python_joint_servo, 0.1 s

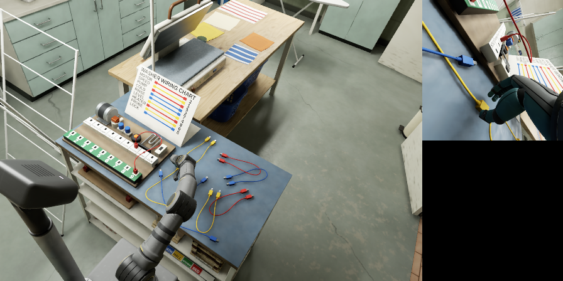R joints 9 54 37 76 3 23 -77, 614 227 928, 34 -3 -94, 25 97 5, 30, tips 13 18 105, 17 61 106, 3 61 106. Torso joints 574. Base. Camera -171 -292 2156, 62 28 -73, 53 -84 12
arm.servo_j([0.157, 0.940, 0.654, 1.328, 0.044, 0.404, -1.349])
arm.gripper.move(0.030)
arm.move_thumb(0.013, 0.018, 0.105)
arm.move_index(0.017, 0.061, 0.106)
arm.move_middle(0.003, 0.061, 0.106)
torso.move(0.574)
base.move(0.000, 0.000, 0.000)

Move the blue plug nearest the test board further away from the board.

arm.servo_j([0.158, 0.872, 0.657, 1.317, 0.052, 0.470, -1.316])
arm.move_thumb(0.012, 0.018, 0.105)
